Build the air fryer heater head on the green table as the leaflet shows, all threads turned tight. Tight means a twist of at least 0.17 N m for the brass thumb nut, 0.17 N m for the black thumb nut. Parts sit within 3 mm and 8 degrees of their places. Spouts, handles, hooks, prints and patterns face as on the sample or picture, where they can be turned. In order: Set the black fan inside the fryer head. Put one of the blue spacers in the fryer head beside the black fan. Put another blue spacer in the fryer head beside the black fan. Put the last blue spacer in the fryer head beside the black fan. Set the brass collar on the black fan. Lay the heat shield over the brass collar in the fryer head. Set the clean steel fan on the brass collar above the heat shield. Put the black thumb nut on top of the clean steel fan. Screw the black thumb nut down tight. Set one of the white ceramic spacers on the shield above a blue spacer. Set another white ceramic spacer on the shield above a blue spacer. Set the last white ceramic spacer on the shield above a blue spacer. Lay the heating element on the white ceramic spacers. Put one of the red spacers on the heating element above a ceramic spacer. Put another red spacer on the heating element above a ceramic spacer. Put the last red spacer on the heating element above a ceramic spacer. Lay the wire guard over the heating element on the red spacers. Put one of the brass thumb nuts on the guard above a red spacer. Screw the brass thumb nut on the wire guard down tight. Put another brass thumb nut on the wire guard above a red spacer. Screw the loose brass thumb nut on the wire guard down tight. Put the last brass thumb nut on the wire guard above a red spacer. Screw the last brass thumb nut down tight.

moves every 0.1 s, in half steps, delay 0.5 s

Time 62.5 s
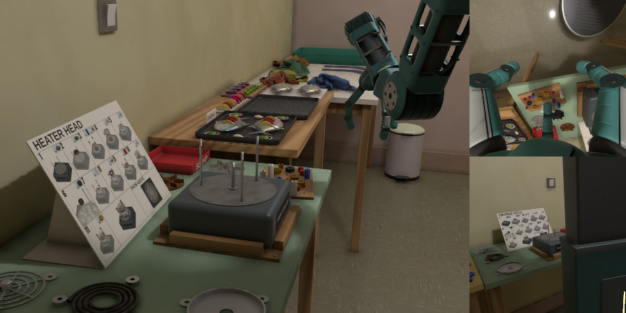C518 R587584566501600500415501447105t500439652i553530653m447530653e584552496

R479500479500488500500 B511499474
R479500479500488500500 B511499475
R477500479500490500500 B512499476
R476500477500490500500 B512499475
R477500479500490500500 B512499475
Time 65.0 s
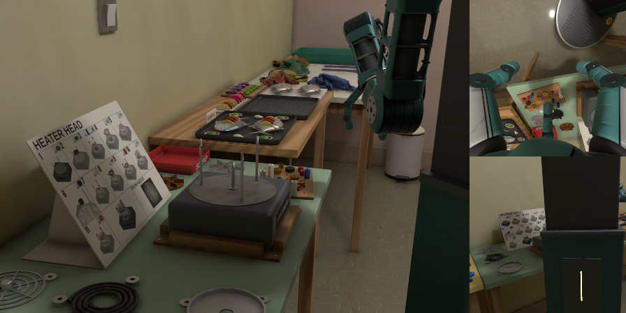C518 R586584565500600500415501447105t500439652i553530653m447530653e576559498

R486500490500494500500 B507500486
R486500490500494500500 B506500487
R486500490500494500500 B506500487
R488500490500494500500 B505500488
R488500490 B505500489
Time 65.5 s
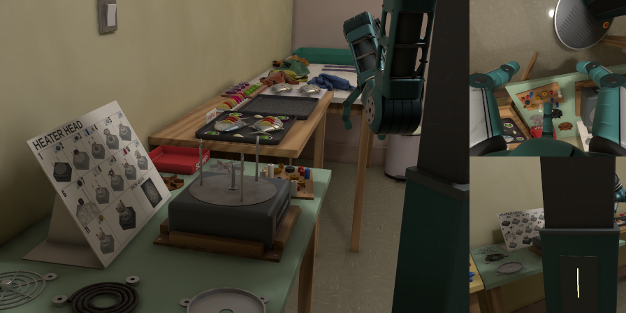C518 R585584565500600500416500446105t500439652i553530653m447530653e576559498

R489500492500496500500 B505500490
R491500491500496500500 B505500491
R491500493500496500500 B504500492
R491500495500496500500 B503500492
R493500495500496500500 B503500493
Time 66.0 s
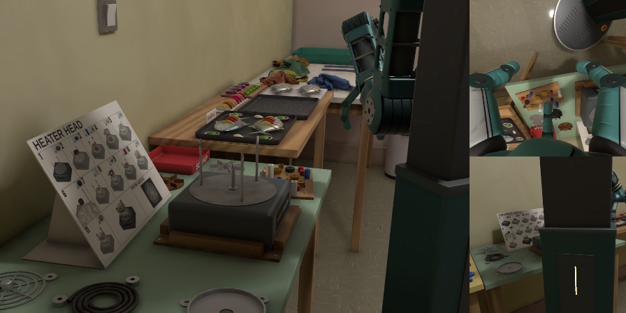C518 R585584565500600500416500445105t500439652i553530653m447530653e576559498

R493500495 B502500494
R493500495500498500500 B502500495
R493500497500496500500 B502500496
R495500497 B502500497
R496500499 B501500498
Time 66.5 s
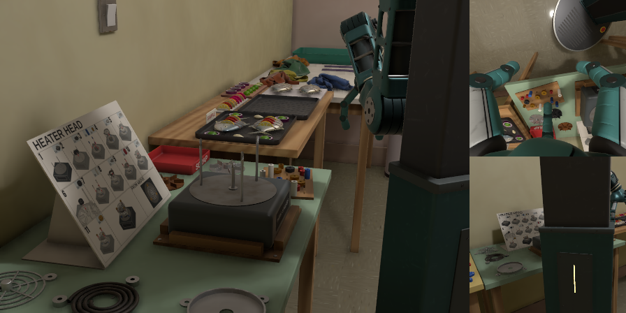C518 R584584565500600500416501445105t500439652i553530653m447530653e576559498

R496498499
hold
R498500500500498500500
R498500500
hold
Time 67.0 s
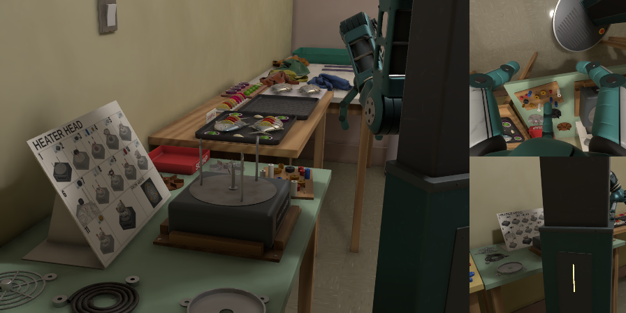C518 R584584565500600500417501444105t500439652i553530653m447530653e576559498

R498500500
hold
hold
R481502507500494500500
R458504516500488500500
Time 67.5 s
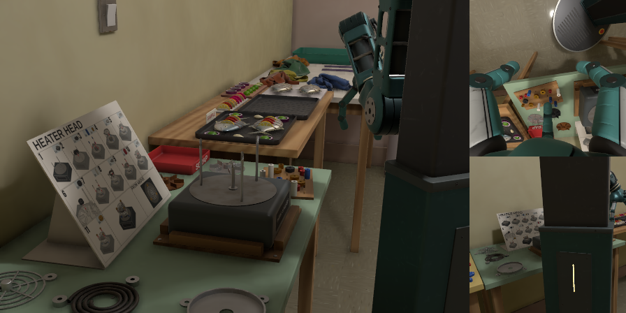C518 R583584565500600500417501444105t500439652i553530653m447530653e576559498

R433508526500482500500
R418510530500478502500
R402512537500474502500
R393512540500472502500
R389512541500470500500
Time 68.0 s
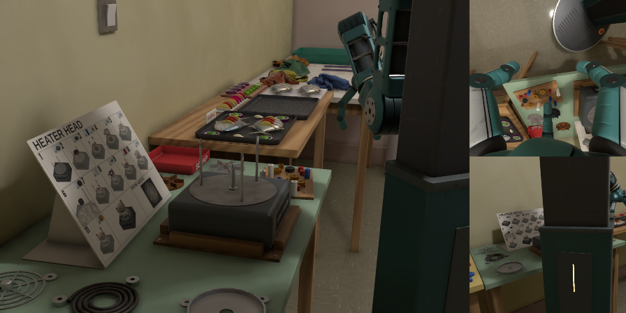C518 R582584565500600500418501442105t500439652i553530653m447530653e576559498

R387512543500470500500
R389512543500468502500
R389512541500468502500
R389512541500470502500
R389512543500470502500
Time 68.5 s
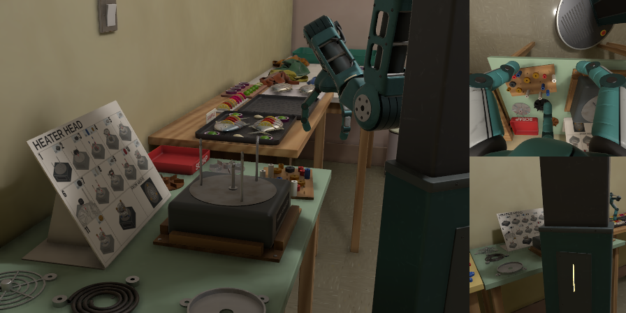C518 R559587574500600500432501427105t500439652i553530653m447530653e572559507

R389512543500470502500
R393512540500470502500
R402510537500474502500
R418510532500478502500
R439506525502484502500
